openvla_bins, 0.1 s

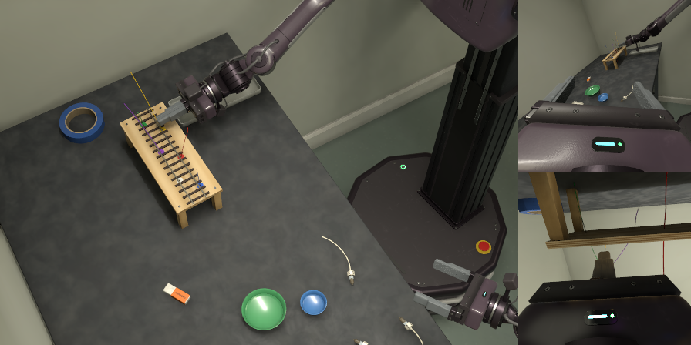R -235 -129 2006, -84 51 -16, 52 73 -45, 0. L 343 219 1666, -87 -36 33, 48 -45 75, 110. Base. Camera 2604, -3 -53 -85

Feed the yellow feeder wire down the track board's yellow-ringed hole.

129 130 130 134 124 129 0 128 128 128 128 128 128 255 128 128 128
